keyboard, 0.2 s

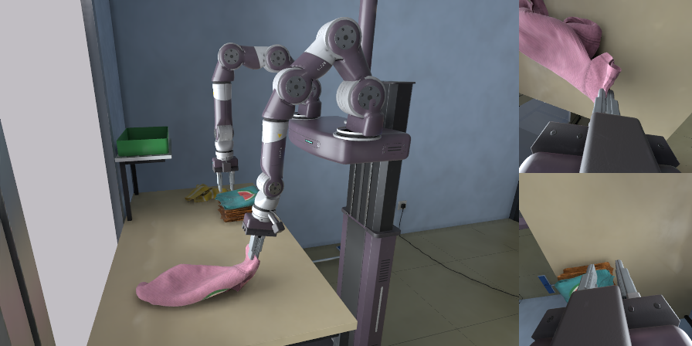R -134 438 1195, 1 100 0, -96 1 -26, 36. L -18 516 828, -22 97 -6, 93 23 29, 3. Base. Camera 639, 0 30 95, 100 0 0

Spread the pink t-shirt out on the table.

L> r11 s2 i1 q6 j4 x3
